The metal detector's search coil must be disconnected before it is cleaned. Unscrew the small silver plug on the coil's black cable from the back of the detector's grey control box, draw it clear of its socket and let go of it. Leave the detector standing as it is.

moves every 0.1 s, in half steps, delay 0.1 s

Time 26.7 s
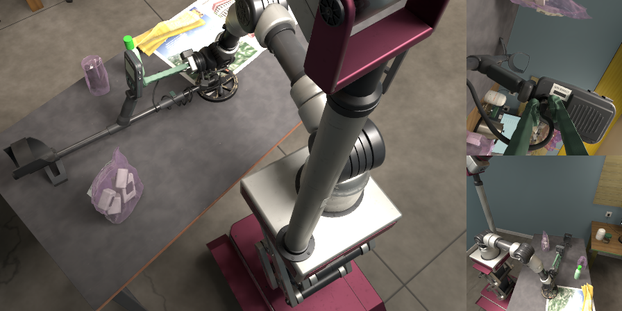C562 R434741440415489448541424449012e521672439

hold
hold
R508498497
R512500499
hold
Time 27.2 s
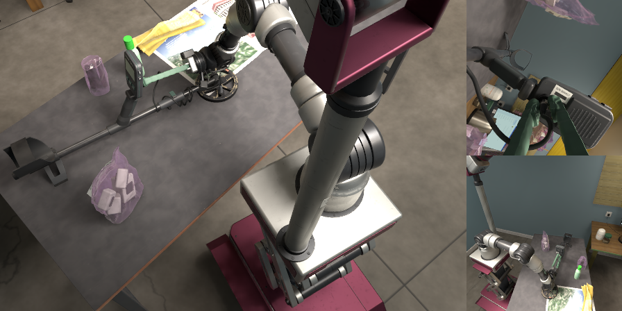C562 R434741440415489448542426447012e521672439

R510500500
hold
hold
R507500500486498490500
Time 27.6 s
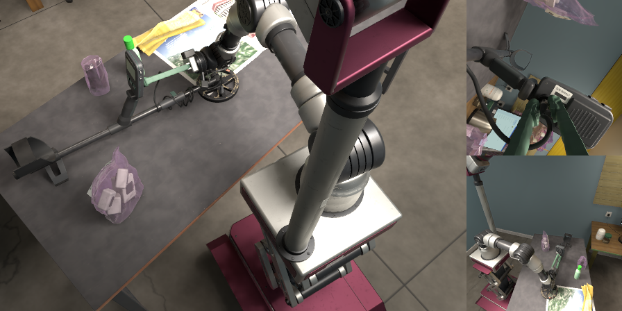C562 R435741440415489448542426447012e521673439

R507500500469496480500
R507500500455494471500
R506500498446492465500
R506498498452494470500
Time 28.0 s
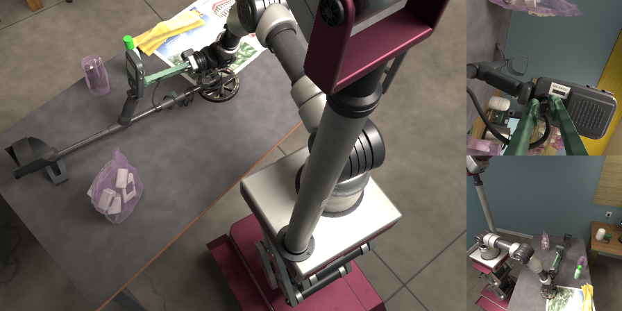C562 R435742440416489448528407474012e521673439

R506498498465496478500
R506498498481498487500
hold
hold
